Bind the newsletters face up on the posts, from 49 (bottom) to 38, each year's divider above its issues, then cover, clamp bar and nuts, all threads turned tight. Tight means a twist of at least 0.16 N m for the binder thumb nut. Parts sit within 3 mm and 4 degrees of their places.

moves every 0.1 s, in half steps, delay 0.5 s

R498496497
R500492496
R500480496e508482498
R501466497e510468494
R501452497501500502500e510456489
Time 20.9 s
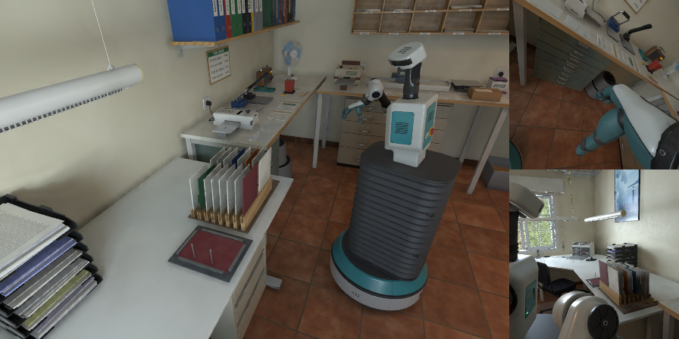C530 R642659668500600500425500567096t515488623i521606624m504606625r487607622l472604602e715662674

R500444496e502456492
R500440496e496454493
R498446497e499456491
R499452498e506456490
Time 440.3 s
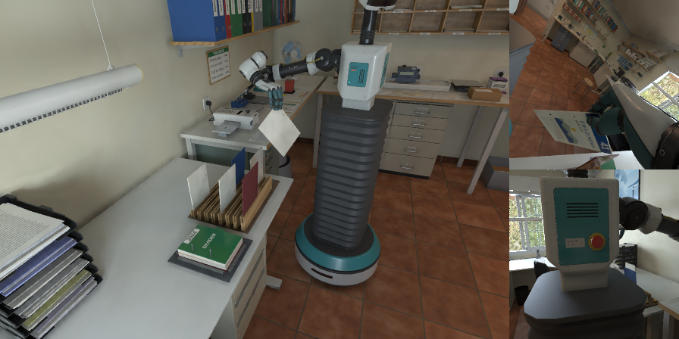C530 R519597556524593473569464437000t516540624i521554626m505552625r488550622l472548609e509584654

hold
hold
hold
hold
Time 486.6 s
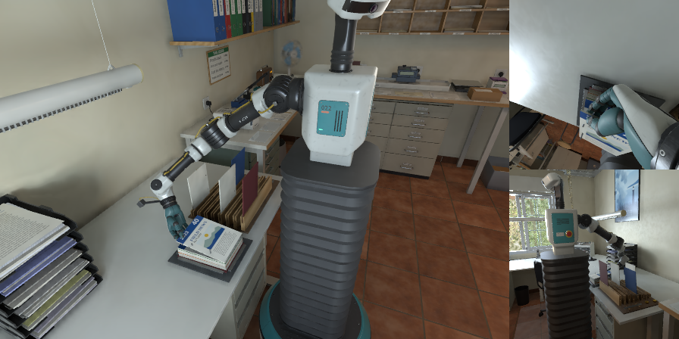C530 R420690451563514423485599506000t516539623i523553625m505552625r487550622l473554608e456608510

R484496505505500504500t500495499i500508499m500509500r499511499l500506501
R471498510506500506500t499494500i499507500m499510500r500510499l500506501
R463492512507498508500t499498500i498504500m499509500r500508500
R460482512506496510500t499500501m499503500l500503501
R461462500502490515500m500499500r501500500
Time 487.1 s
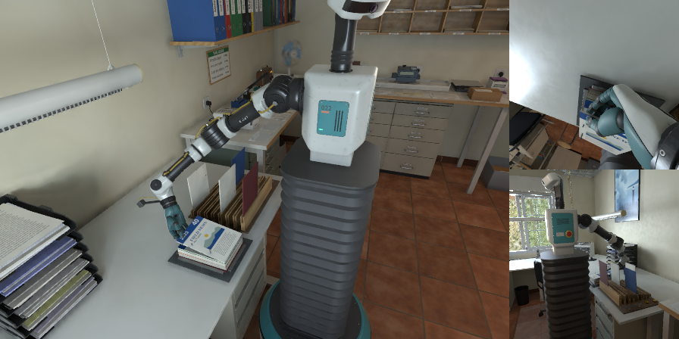C530 R420690451563514424485599506001t516537624i524554626m505553626r487552622l473555608e456608510

R465446488495482519500i499500500r500498500
R473434470487472526500m500498500
R479428457479462531500
R484424449472454535500
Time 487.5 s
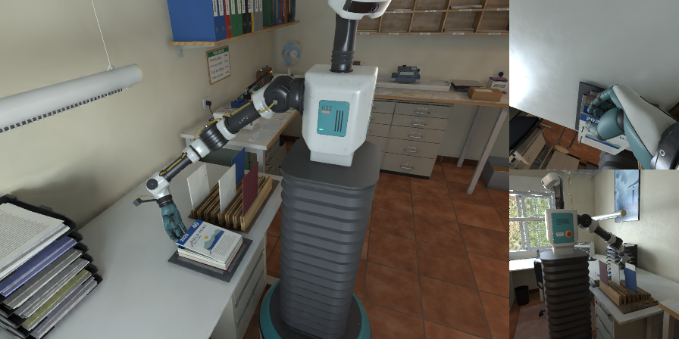C530 R415690453563518424482598509015t516531624i523561625m504563625r487563622l473562609e454609506

R486424448469452537500
R488426452470452539500
R487424454471452541500
R489424458471452541500
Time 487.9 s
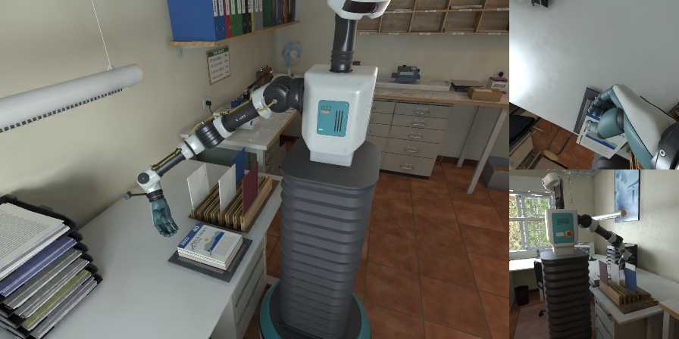C530 R408682452568525431469595504014t515532625i521561625m504562625r487562622l473564610e451604505

R490424459471452541500
R491428461471452541500
R492428463471452541500
R496430465471452541500
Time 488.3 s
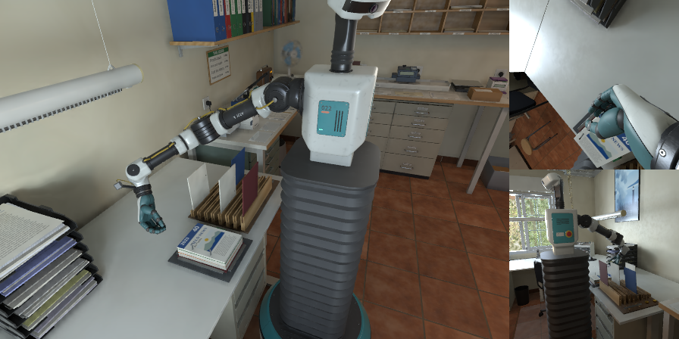C530 R404669443580532450450582473014t515533625i521561625m504561625r487562622l473564610e447599503

R499432463469452542500
R502434464468450540500
R502434464470450539500
R503434466471452541500
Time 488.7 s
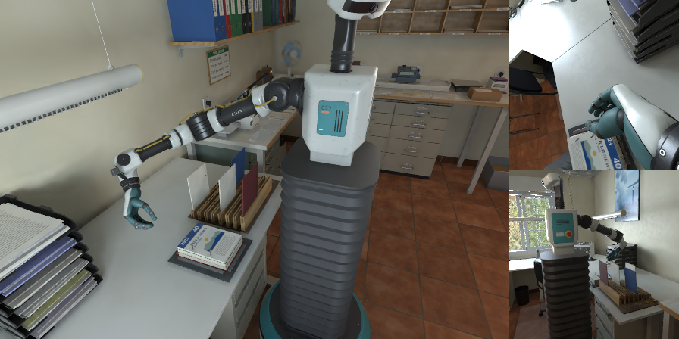C530 R401655436583547469444559441014t515533625i521561625m504561625r487562622l473564610e445594501

R501436467469452542500
R501434469469452542500
R499434470469454542500
R498436473471456541500
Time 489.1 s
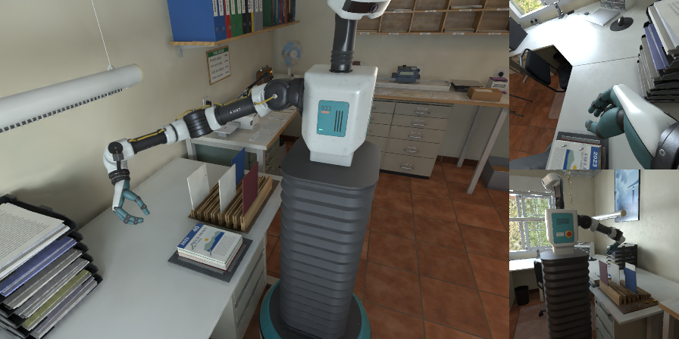C530 R400643429574565484456530415014t515533625i521561625m504561625r487562622l473564610e443591498

R497442479473462537500
R500454484480470528500
R501466490486480520500
R503480494491488512500
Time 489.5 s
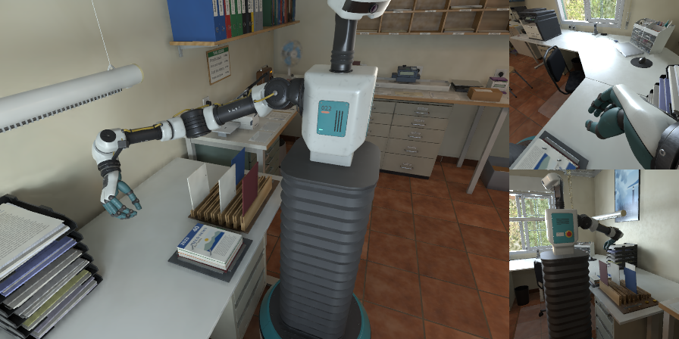C530 R398632423558581491483502401014t515533625i521561625m504561625r487562622l473564610e441589493

hold
hold
hold
hold
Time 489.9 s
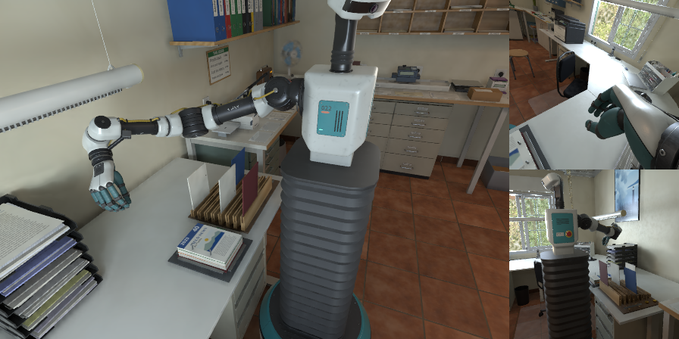C530 R396621418538592489511483402014t515533625i521561625m504561625r487562622l473564610e440587490

hold
R505498504
hold
hold
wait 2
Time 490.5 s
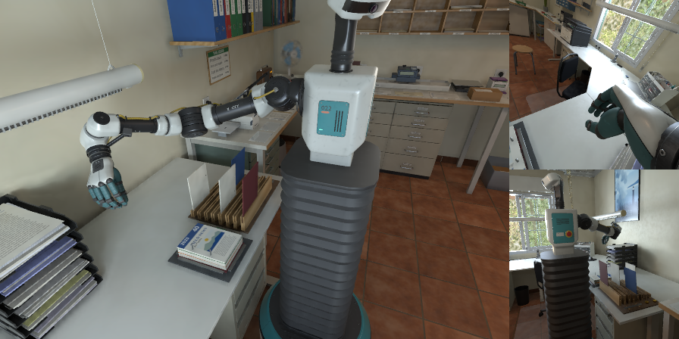C530 R396619417534593487517480404014t515533625i521561625m504561625r487562622l473564610e440587489

R504506500e499512491
R504522500e500528493
R504542500e500546493
R503554501e499554494
R503556501500500500500e500554496
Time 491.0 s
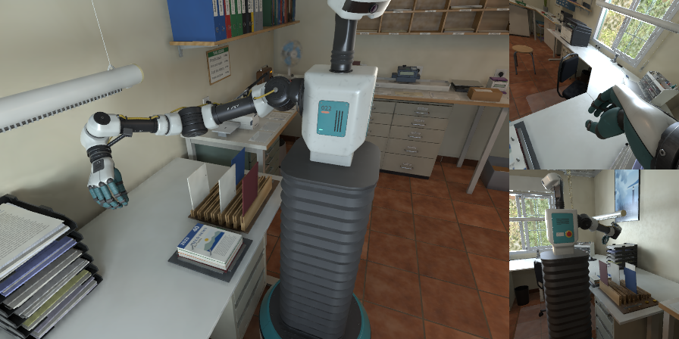C530 R396620418534593487517480403014t515533625i521561625m504561625r487562622l473564610e440587490

R505548501e498548497
R505538501e497542499
R504524502e496536500
R504510502e497524499
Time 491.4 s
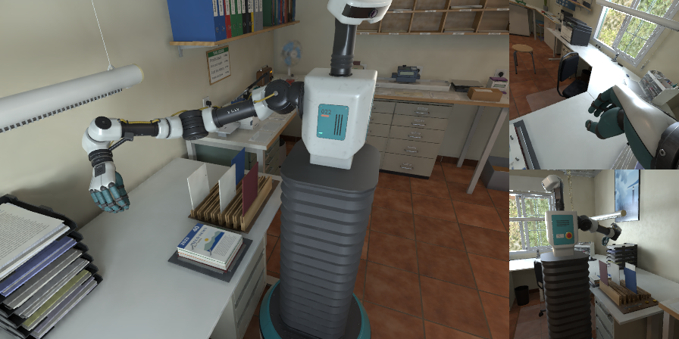C530 R396624418534593487517480403014t515533625i521561625m504561625r487562622l473564610e440591490

hold
hold
hold
hold
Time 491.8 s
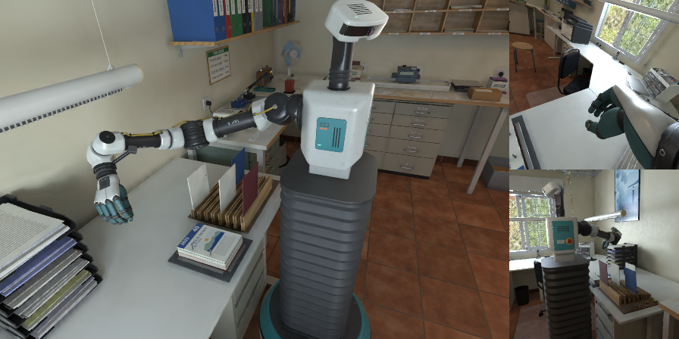C530 R396635417534593487517480404014t515533625i521561625m504561625r487562622l473564610e440600490

hold
B498501500
B490505499
B479512498
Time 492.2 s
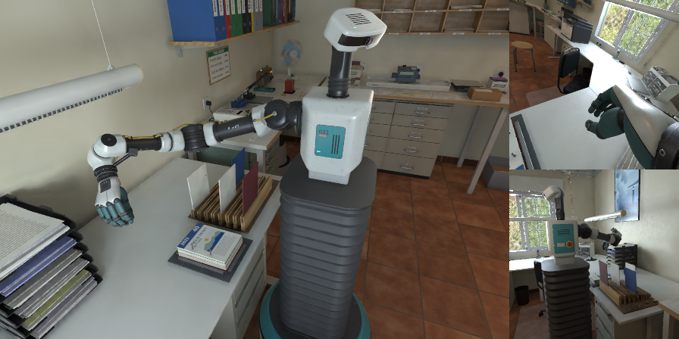C530 R396636418534593487517480403014t515533625i521561625m504561625r487562622l473564610e439603491

B468518497
B460523497
B451527496
B446530495
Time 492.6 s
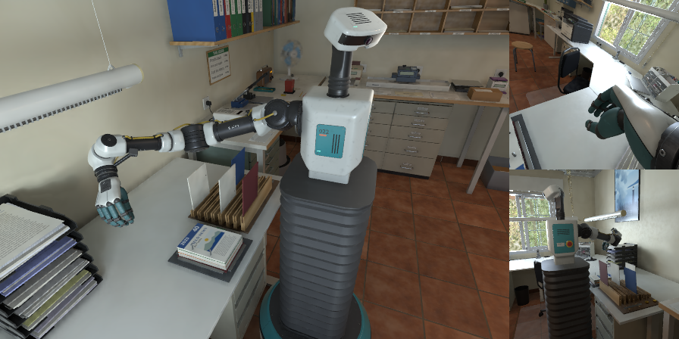C530 R396637418534593487517481403014t515533625i521561625m504561625r487562622l473564610e439603491

B443532495
B442533495
B442532495
B446530495
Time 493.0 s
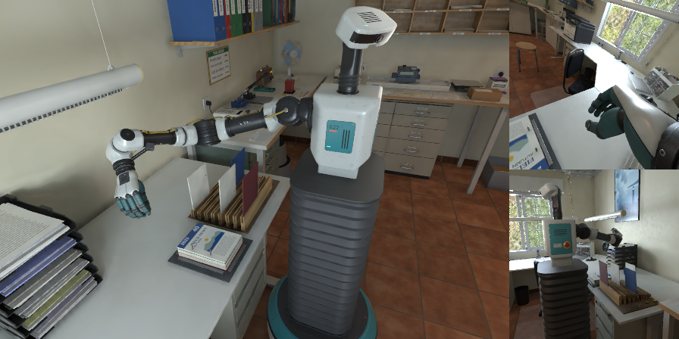C530 R409637429534593487517481403014t515533625i521561625m504561625r487562622l473564610e450602502

B452527496
B459523496
B467519497
B478513498
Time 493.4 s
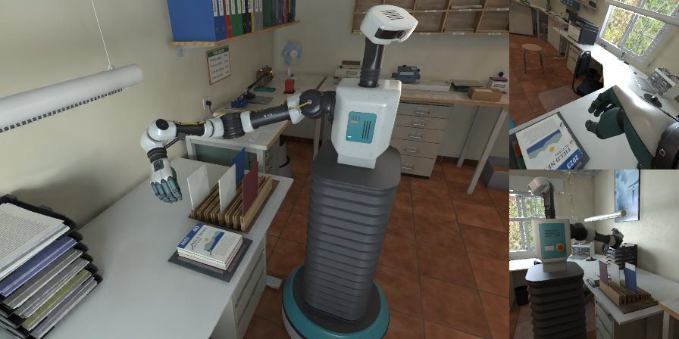C530 R430637449534593486515480403014t515533625i521561625m504561625r487562622l473564610e472603519

B489506499
B496500500
B496496500
B491493499
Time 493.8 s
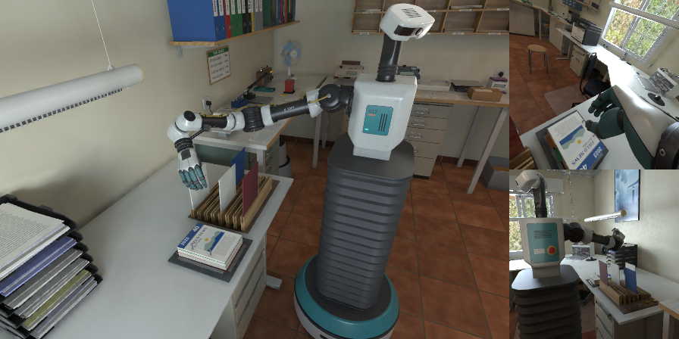C530 R448636465533593486514480403014t515533625i521561625m504561625r487562622l473564610e491603535

B486489499
B482485498
B478482498
B475479498
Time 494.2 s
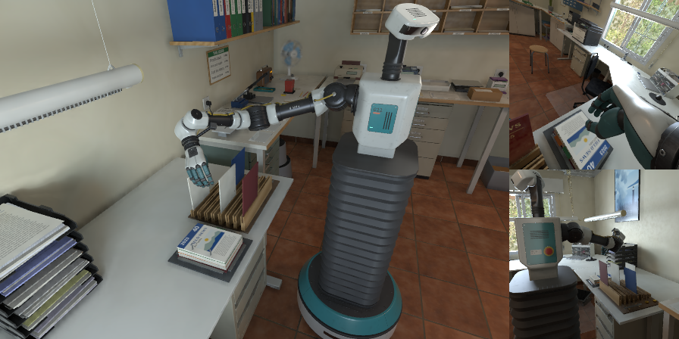C530 R451637468533593486514480403014t515533625i521561625m504561625r487562622l473564610e497604539

B472477498
B470475497
B467473497
B465471497
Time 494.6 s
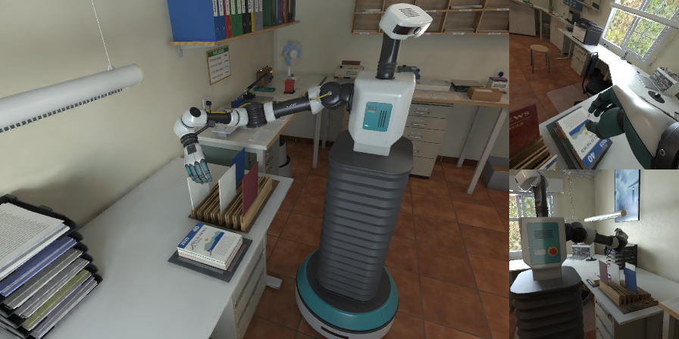C530 R449637477533593486513481403014t515533625i521561625m504561625r487562622l473564610e495603547

B465471497
B464471496
B465472497
B465472497
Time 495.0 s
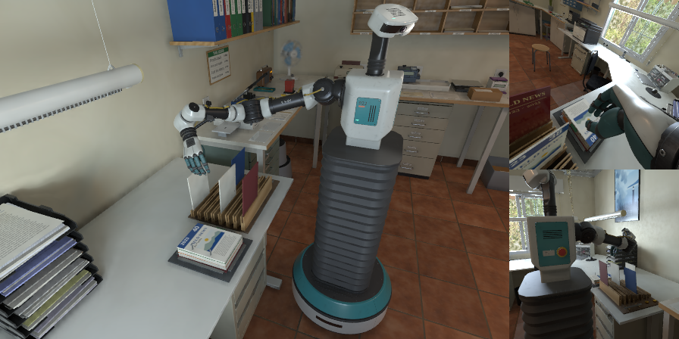C530 R444637493533593486513481403014t515533625i521561625m504561625r487562622l473564610e491603561

B467473497
B469474497
B471476497
B474479498
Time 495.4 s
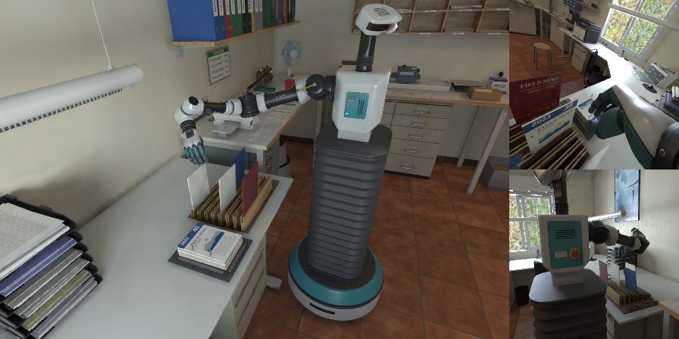C530 R439637513533593485512480403014t515533625i521561625m504561625r487562622l473564610e487603581

B478482498
B481484498
B486488499
B490492499
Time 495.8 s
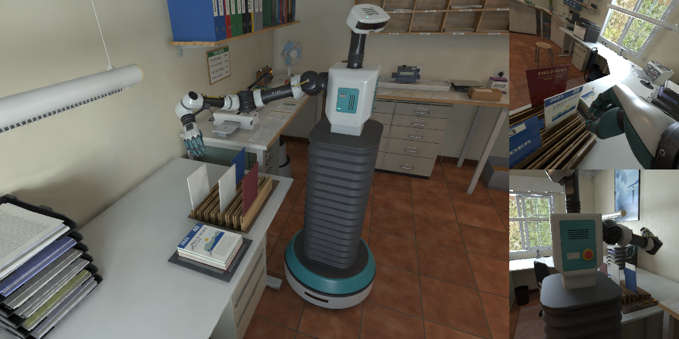C530 R435637532533593485511480403014t515533625i521561625m504561625r487562622l473564610e483603600

B494496499
hold
hold
R503498498
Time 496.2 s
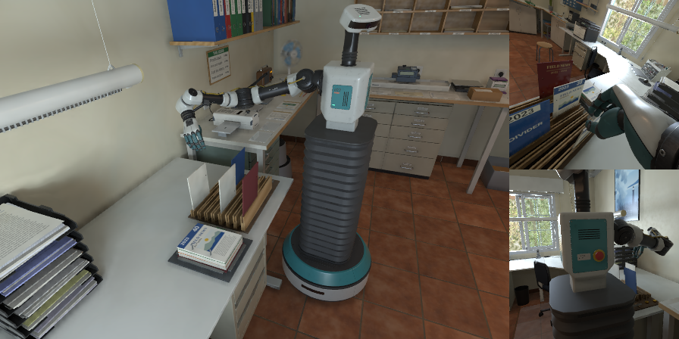C530 R432637544533593485510480402014t515533625i521561625m504561625r487562622l473564610e480603613

hold
hold
hold
hold
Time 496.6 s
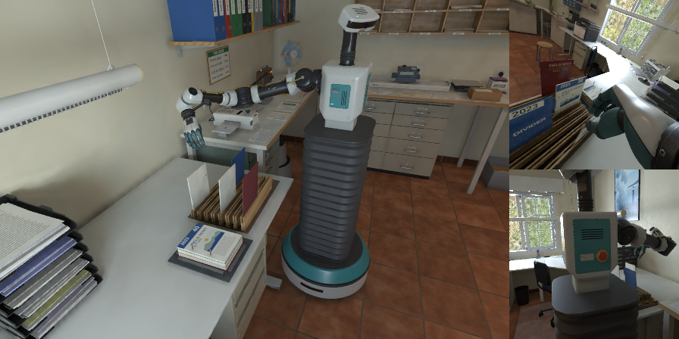C530 R431637547533593485510480402014t515533625i521561625m504561625r487562622l473564610e479603617

hold
R504496500499496505500
R506494499494490510500
R505490497491480519500
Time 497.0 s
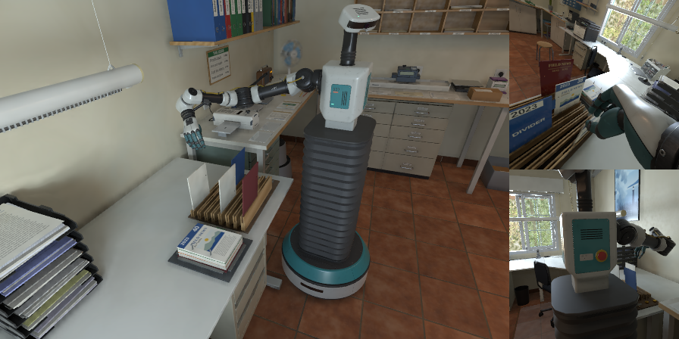C530 R431637547533593485510480402014t515533625i521561625m504561625r487562622l473564610e479603616

R507488496487470526500
R508484493484462535500
R508482490479458540500
R508480490479456543500
R508480490479454543500
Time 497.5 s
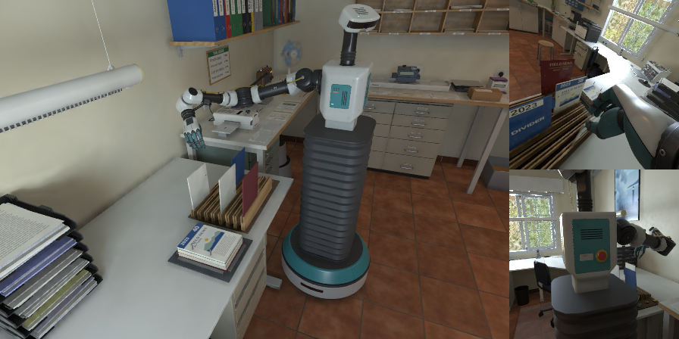C530 R431637546530594484514479403014t515533625i521561625m504561625r487562622l473564610e479603617

R506480490479454543500
R506482490478454541500
R507482489478452541500
R507482489478454541500
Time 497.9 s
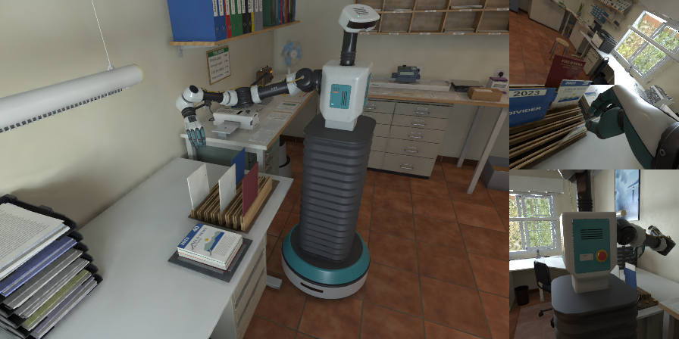C530 R431635545514597479541476412014t515533625i521561625m504561625r487562622l473564610e479602616

R506484490479458540500
R505486492483464533500
R506488494488472523500
R507492496492482514500
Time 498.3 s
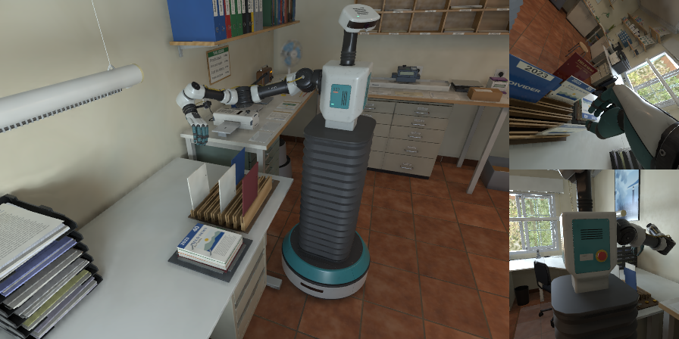C530 R431632542494594467572481433014t515533625i521561625m504561625r487562622l473564610e479602616

R505494497
R503496501499498503500
R503496501
hold
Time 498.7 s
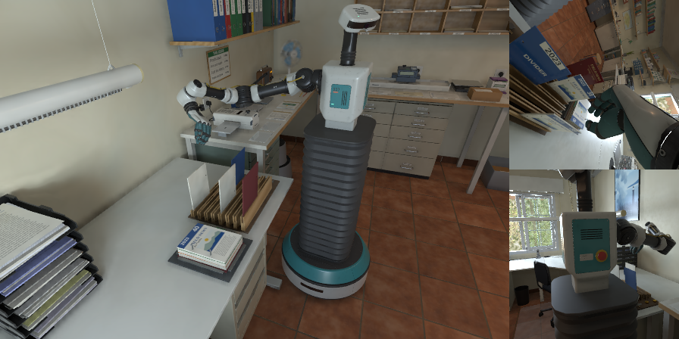C530 R431629539482585451591495459014t515533625i521561625m504561625r487562622l473564610e479601616

hold
R503506501500498500500
R503518501499498498500
R501538502498498497500
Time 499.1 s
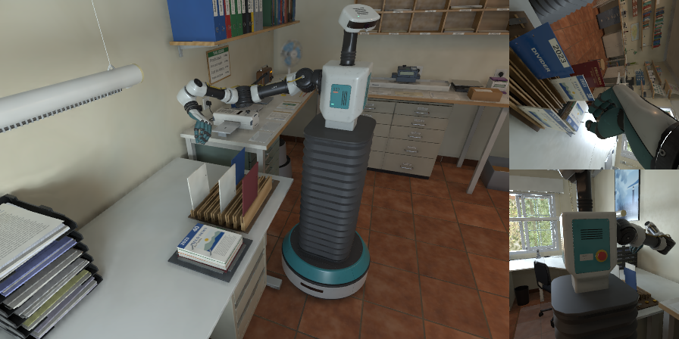C530 R431628539481582446594500466014t515533625i521561625m504561625r487562622l473564610e479601616

R499554503498498497500
R498572501497496495500
R498580501499496494500
R503580501499496494500
R503568501500496496500
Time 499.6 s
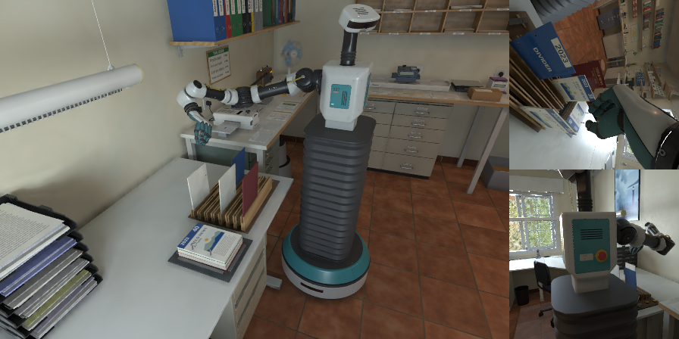C530 R431630539482582446594499467014t515533625i521561625m504561625r487562622l473564610e479602615

R504556502
R505546501499498498500
R504534502
R502528503
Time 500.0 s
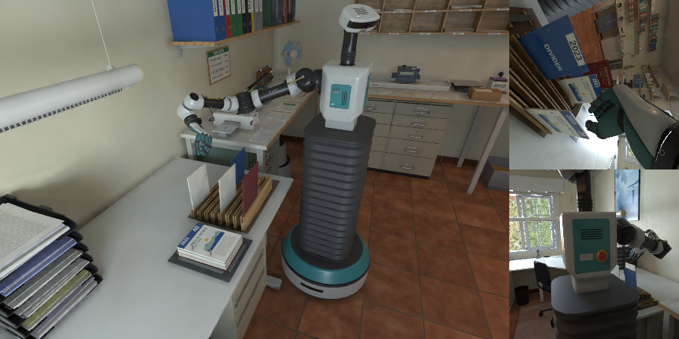C530 R430645539487582444595495470014t515533625i521561625m504561625r487562622l473564610e480608611

R501520502
R503516501
R501508502
R501504502
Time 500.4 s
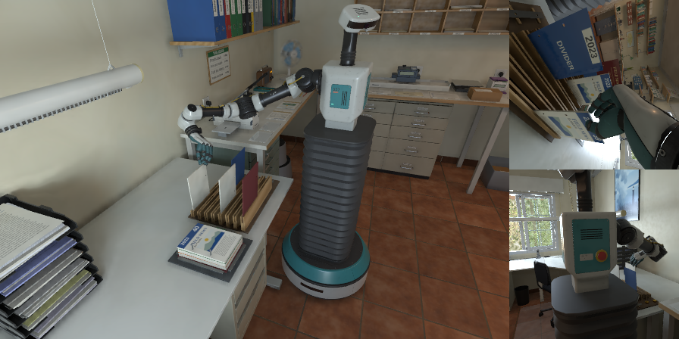C530 R431657539489582443596492471014t515533625i521561625m504561625r487562622l473564610e482613606

hold
hold
R505496501
hold
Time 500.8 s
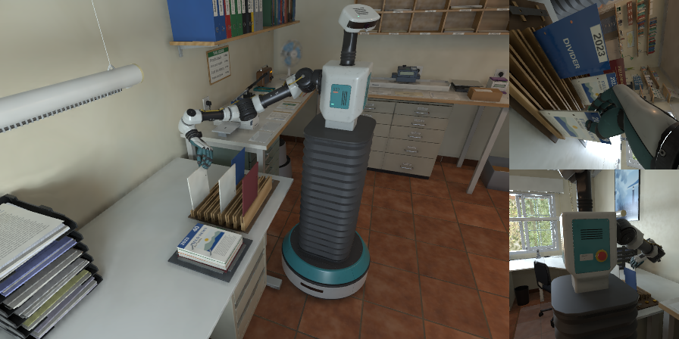C530 R430662539489582443596492471014t515533625i521561625m504561625r487562622l473564610e482615604

hold
Rt500506500i500496500m500495500r500494500l500494500
hold
Rt500506500i500495500m500495500r500494499l500494500
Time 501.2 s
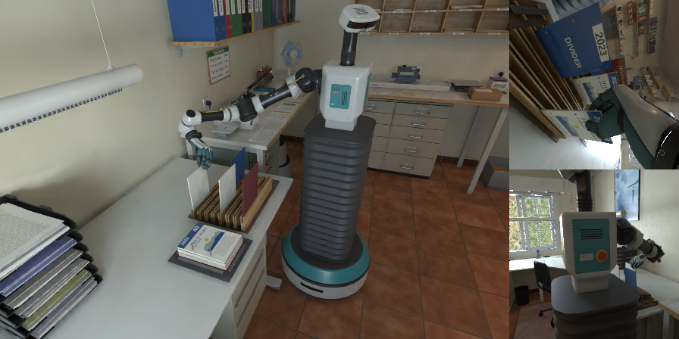C530 R430662539489582443596493471014t515533625i521561625m504561625r487562622l473564610e482615603

Rt500505500i500495500m500495500r500494499l500494500
Rt500505500i500495500m500495500r500495500
Rt500500499m500495500
Rt501516494i499494497m500497498r501498499l500497499
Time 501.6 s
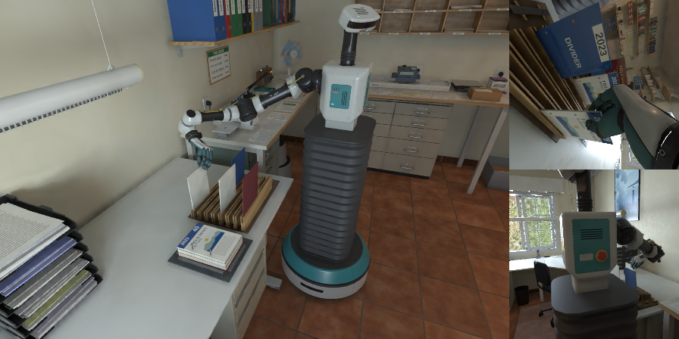C530 R430662539489582443596493471009t515535625i521559625m504559625r487559622l473561610e482615603

Rt503529486i499488494m500495496r501496498
Rt505539479i499483491m501493494r501495498
Rt505536481m501491495r501495498
R505492501r501494497
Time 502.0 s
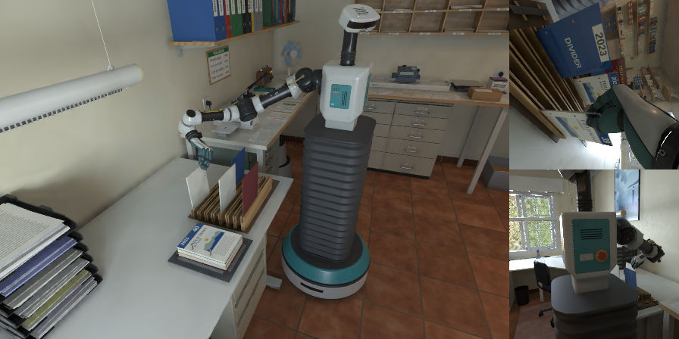C530 R430662539489582443596493471001t515538626i521555626m504554626r487553622l472554610e482615603

R505486501i503482492
R504472500501500502500
R504456500500498504500t504534481
R509438499502496508500
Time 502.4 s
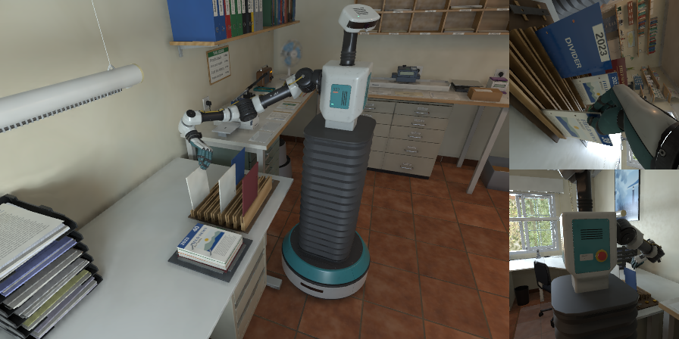C530 R430662539489582443596493471000t515541624i517554625m504554625r487553622l472551609e482615603

R513420499502494511500
R516404495503492512500
R518398494503492512500
R521394488501494509500
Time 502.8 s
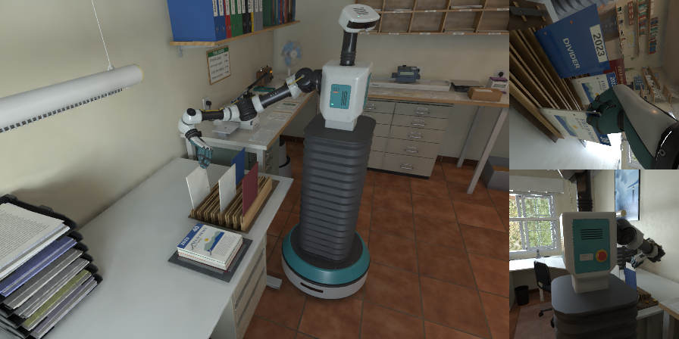C530 R430660539489582444596494472000t518541624i526554625m505554625r487553622l472551609e482615604

R523394484497498506500
R530392476493500504500
R540392465490500503500
R552392458489500502500
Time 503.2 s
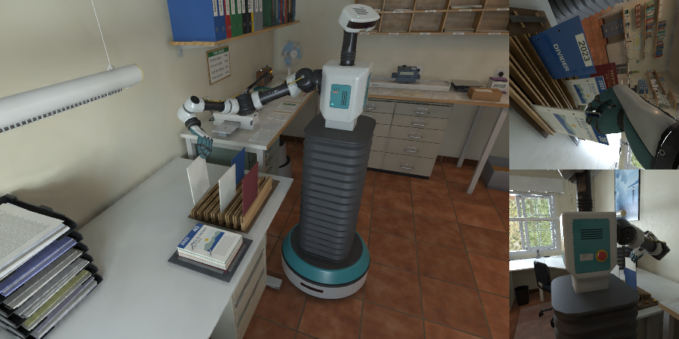C530 R432645538485582445597501476000t518541624i527554625m505553625r487553622l472551609e481610610

R561392454488500500500t500535481i493481491m500492496
R571394458487500498500
R579398465486500496500
R588402472489498497500
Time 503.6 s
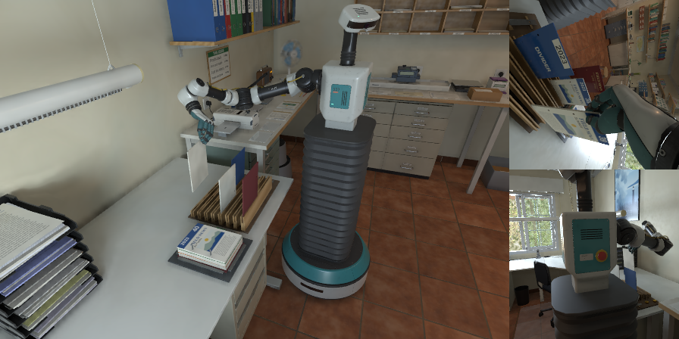C530 R436624534483580443597505477000t518541624i527554625m505553625r487553622l472551609e479603613

R594406479491496496500t500532482i499478489
R600414485492496495500
R608418490492496495500
R612432497496494493500
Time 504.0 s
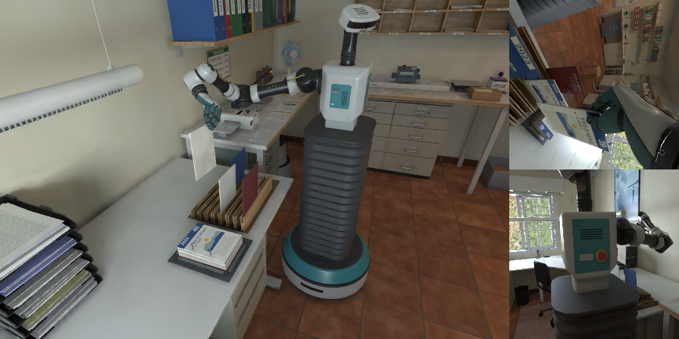C530 R448604526482576437597503477000t517542624i520556626m504553625r488550621l472551609e478599612

R610446502499492491500
R606474503505494488500
R592506499510494485500
R579544495518496480500
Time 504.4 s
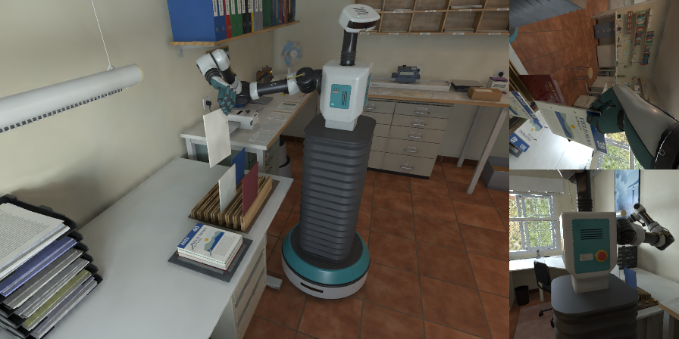C530 R466586521485573433598500478000t518543624i523556626m504553625r488551621l472551609e477595613

R565576492524496474500t498532483i497477489
R559600493528498469500
R556608497530500468500
R556602504529500471500
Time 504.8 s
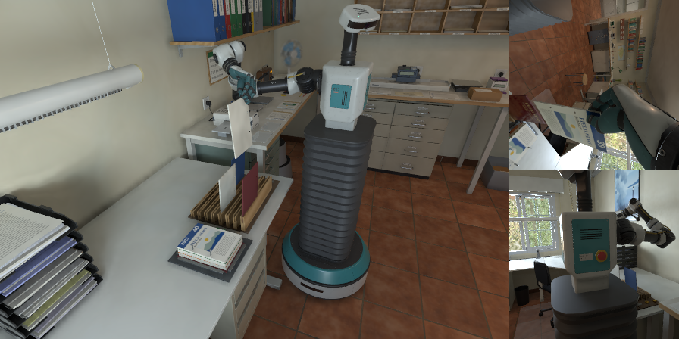C530 R487579522492574434598494482000t518543624i523556626m504553625r488551621l472551609e476592614

R553590508527500475500
R545570509523500480500
R532546507515502486500
R519524505508502490500
